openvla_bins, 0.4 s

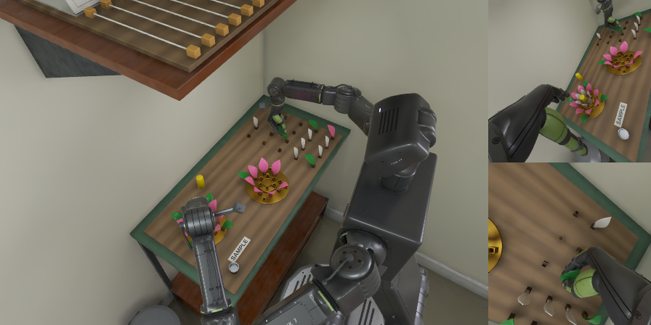R 177 -139 1532, 56 78 28, -54 8 84, 2, tips 15 38 124, 24 55 125, 7 55 125, -9 40 58, -21 41 52. L -113 177 996, 4 63 78, 31 73 -61, 96, tips 15 12 123, 21 -106 124, 4 -106 125, -13 -107 122, -28 -104 102. Base. Camera 1192, -4 -63 -78

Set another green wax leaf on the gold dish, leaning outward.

116 153 107 133 162 172 0 128 128 128 128 128 128 128 128 128 128 129 127 128 129 127 128 128 128 128 128 128 255 128 128 128 128 128 128 128 128 128 128 128 128 128 128 128 128 128 128
